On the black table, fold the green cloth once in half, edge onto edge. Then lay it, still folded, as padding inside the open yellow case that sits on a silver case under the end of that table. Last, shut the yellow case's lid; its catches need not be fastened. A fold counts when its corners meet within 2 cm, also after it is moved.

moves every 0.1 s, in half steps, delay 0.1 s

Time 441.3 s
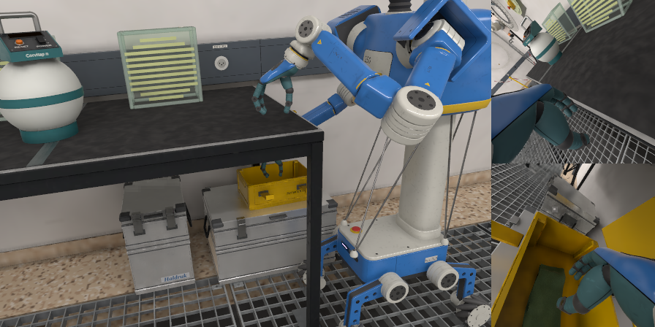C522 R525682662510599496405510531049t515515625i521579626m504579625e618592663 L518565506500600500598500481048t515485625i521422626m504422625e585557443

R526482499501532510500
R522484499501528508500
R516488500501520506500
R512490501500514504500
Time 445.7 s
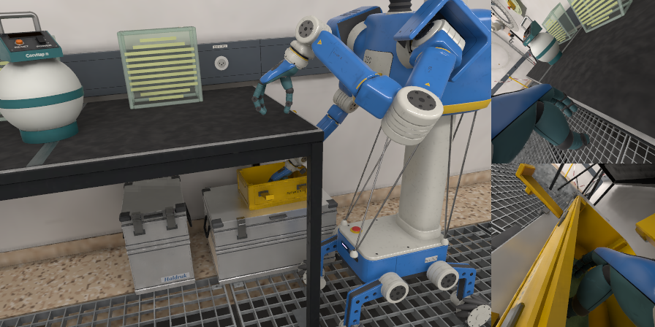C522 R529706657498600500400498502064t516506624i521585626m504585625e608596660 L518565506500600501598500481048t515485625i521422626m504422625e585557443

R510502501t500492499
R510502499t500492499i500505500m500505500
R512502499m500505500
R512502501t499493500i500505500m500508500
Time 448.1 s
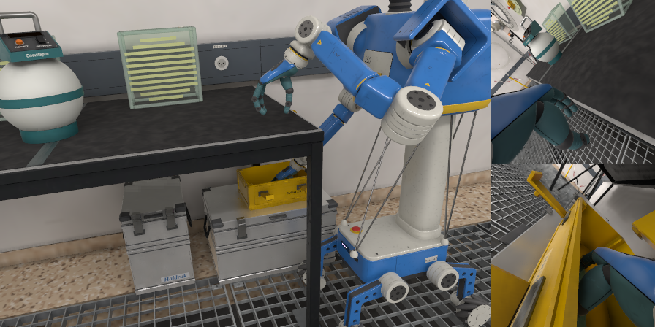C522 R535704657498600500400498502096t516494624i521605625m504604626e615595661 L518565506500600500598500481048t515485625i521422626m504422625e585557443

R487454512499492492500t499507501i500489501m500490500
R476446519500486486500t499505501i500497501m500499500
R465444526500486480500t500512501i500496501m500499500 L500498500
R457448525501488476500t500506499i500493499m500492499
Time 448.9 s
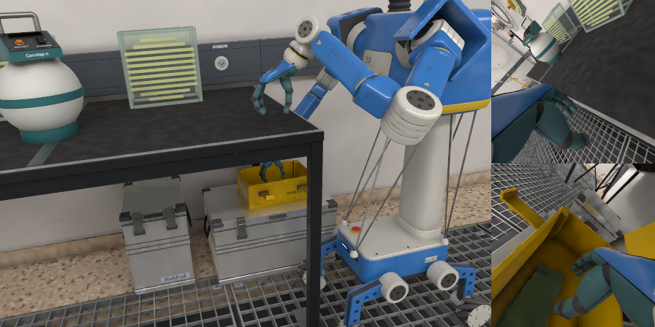C522 R524688664520598502402520492062t515510624i521587625m504586625e590573682 L517565506500600500598500481048t515485625i521422626m504422625e585557443

Rt500511499i500491500m500496499
R500496500t500501500i500498500m500499500
R500496500t500510499i500492499m500494499
Rt500498500i500498500m500496500
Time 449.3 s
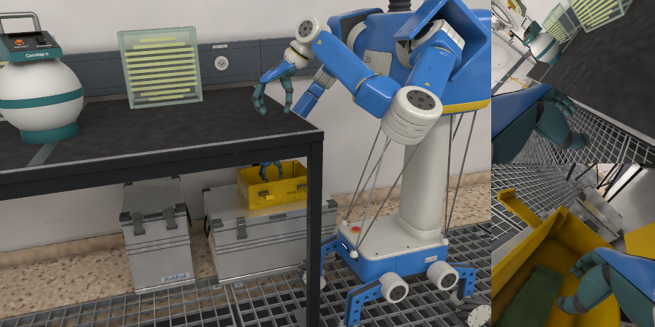C522 R524688664521598502403521491050t515516624i521580625m504582625e589573682 L518565506500600500598500481048t515485625i521422626m504422625e585557443

R509500495t500505500i500496500m500499500
R525506491500504500500t500497501i500500501m500499501
R546514482500508498500t500501500i500499500
R564522476500510498500t500498500m500497500
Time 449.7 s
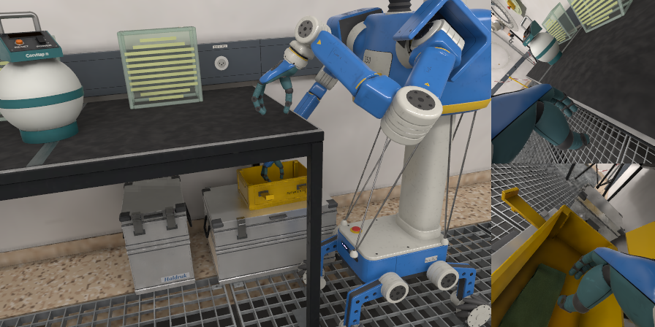C522 R528690662522598501403522494046t515517624i521578626m504580625e594575682 L518565506500600500598500481048t515485625i521422626m504422625e585557443

R570526476500512498500t500502500i500498500m500499500
R560526481502510498500t500506500i500496500m500499500
R541528487502506500500t500502500i500499500m500499500
R525534491t500498500m500498500
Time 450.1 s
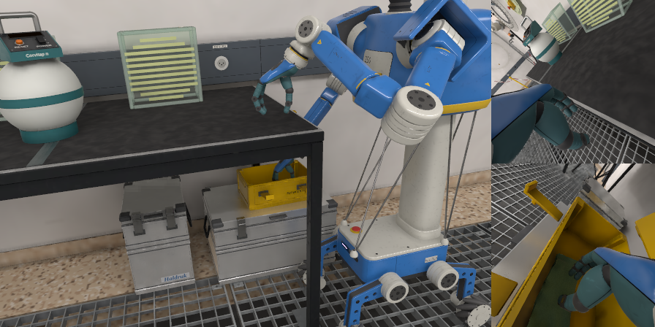C522 R540696658523597500403523500040t515521624i521575625m504578625e605581677 L518565506500600500598500481048t515485625i521422626m504422625e585557443

R516536496500502502500
R510532499i500501500
R508524501
hold
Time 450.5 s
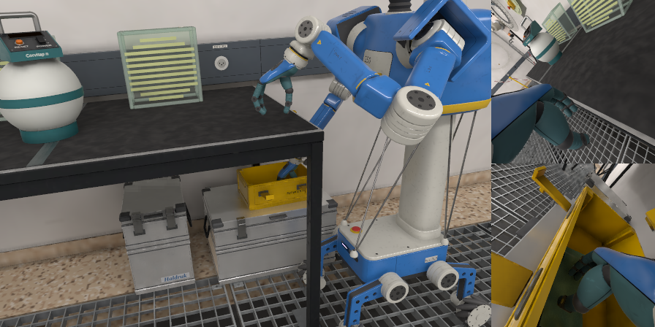C522 R543703658522597500403522501044t515517624i521576625m504576625e606586673 L518565506500600500598500481048t515485625i521422626m504422625e585557443

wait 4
R500498500
hold
hold
R500496500
hold
hold
R502502500
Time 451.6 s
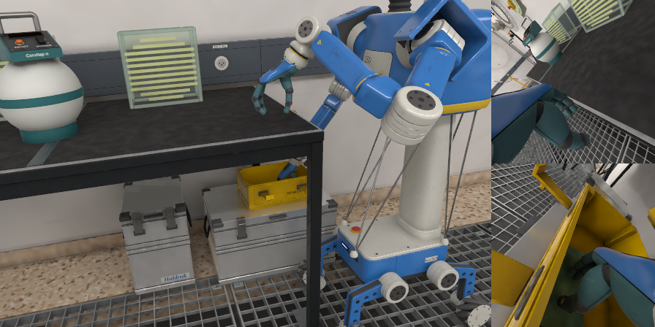C522 R543703658522597500403522501044t515517624i521576625m504576625e605586673 L518565506500600500598500481048t515485625i521422626m504422625e585557443

R502506500
R502506500
R502504500
R502504500
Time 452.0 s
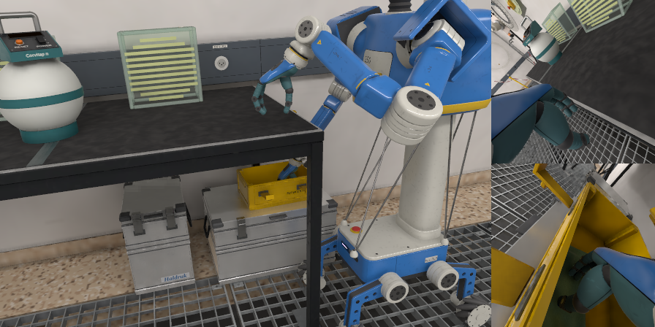C522 R543704658522598500403522501044t515517624i521576625m504576625e605587672 L518565506500600500598500481048t515485625i521422626m504422625e585557443

hold
hold
hold
R500502500
R496502498500500502500m500501500
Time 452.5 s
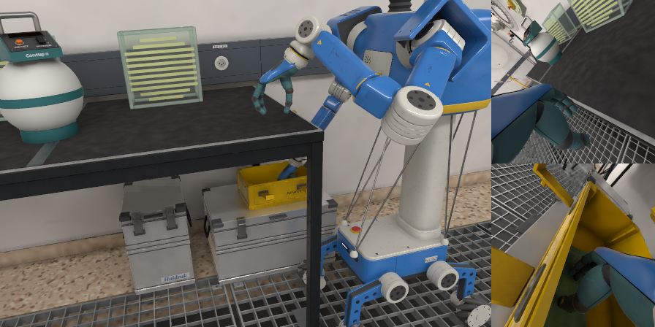C522 R542705658522598500402522501043t515517624i521575625m504576625e604587672 L518565506500600500598500481048t515485625i521422626m504422625e585557443

R492502499500500504500
R488502499501500506500i501503501
R486504502499500508500
R484504502499500512500i501504501m500502501
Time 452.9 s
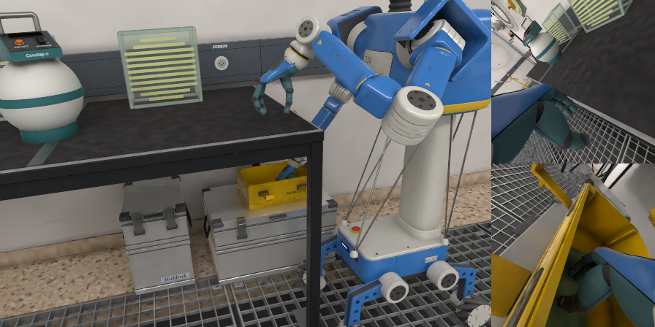C522 R540705658518598500402518501042t515517624i521574625m504576625e605589670 L518565506500600501598500481048t515485625i521422626m504422625e585557443

R486504500500500514500
R488504499502500516500i500505501
R492504501502500516500i500505500
R494504501500500514500m500502500
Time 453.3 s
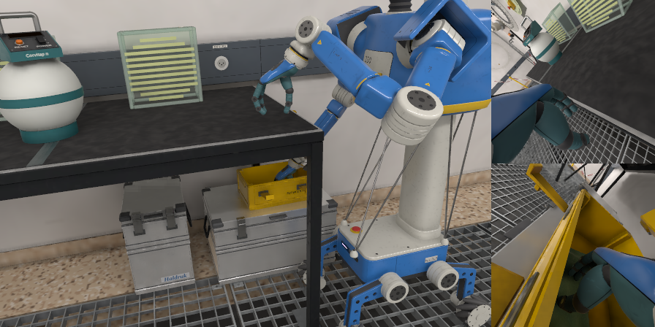C522 R537706658507600500400507501044t515517624i521576626m504576625e609592665 L518565506500600501598500481048t515485625i521422626m504422625e585557443

R496502500499500512500
R498502500501500510500i499502500
hold
Ri499500500
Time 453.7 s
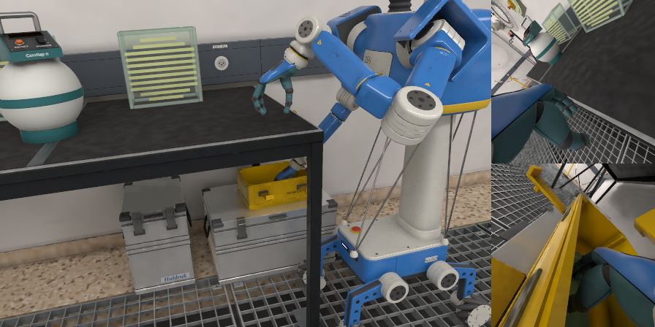C522 R536706658500600500400500501046t515517624i521579625m504577625e612595662 L518565506500600501598500481048t515485625i521422626m504422625e585557443

hold
Ri500499500
Rt500503500i500498500m500499500
Rt501507499i500496499m500498499
Rt501510498i500494499m500497499
R498502500t500508499m500497500
R498502500500500498500t500503500i500498500
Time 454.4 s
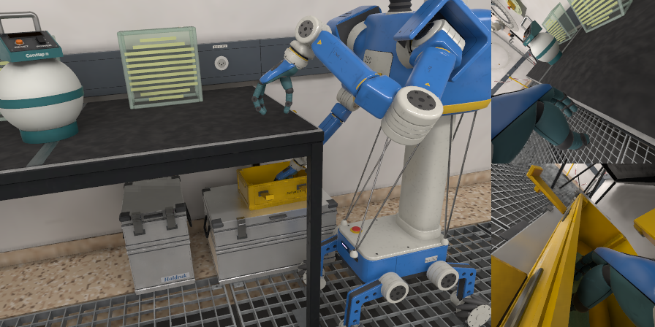C522 R536707658500600500400500501035t516524623i520574625m504575624e612595662 L518565506500600500598500481048t515485625i521422626m504422625e585557443

Rt500498501i501501501m500501501
R502500500t500492501i501504501m500504501
Rt499490501i500506501m500505501
Rt499490500i500506500
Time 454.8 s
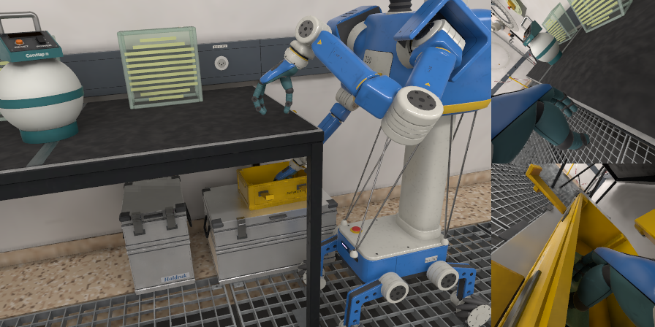C522 R535706658501600500400501501038t516522624i521574625m504575625e611595662 L518565506500600501598500481048t515485625i521422626m504422625e585557443

Rt500493500i500505500m500504500
Rt500495500i500504500m500504500
hold
Rt500495500i500506500m500506500
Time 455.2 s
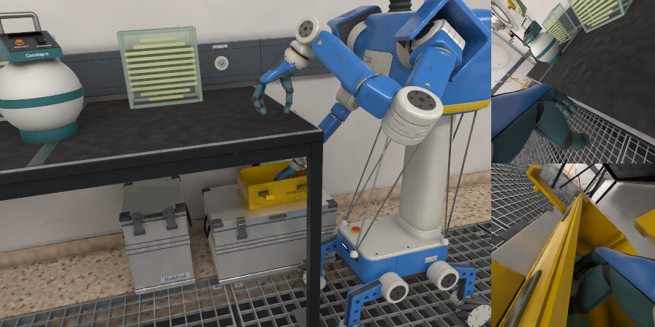C522 R535706658501600500400501501050t515514624i521579625m504579625e611595662 L518565506500600501598500481048t515485625i521422626m504422625e585557443

Rt500495500m500506501
hold
R502502502i501503500
Rt501495500i501505500m500506501
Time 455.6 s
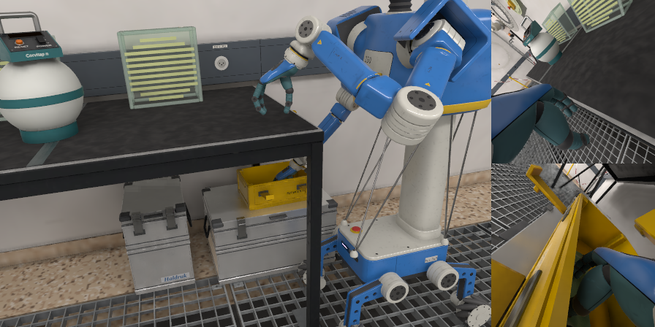C522 R535706658501600500400501501058t515510624i521583625m504582625e611595662 L518565506500600501598500481048t515485625i521422626m504422625e585557443

hold
R502504500m500506501
Rm500505501
Rt500499501i499501501m500505501
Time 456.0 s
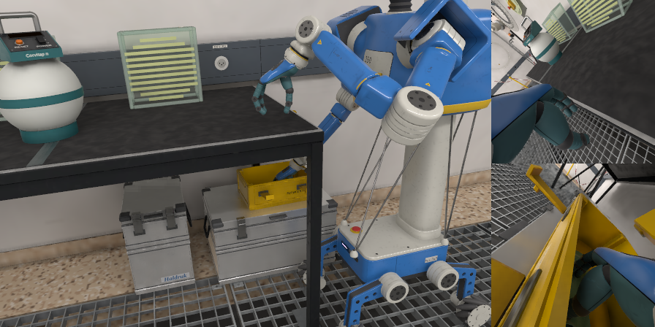C522 R535706658500600500400500501064t515507624i522587625m504584625e612595662 L518565506500600501598500481048t515485625i521422626m504422625e585557443

Rt500501501i499500501m500503501
Rt500507500i499496500m500499500
Rt501514499i500491500m500495500
Rt501523497i500485499m500492499
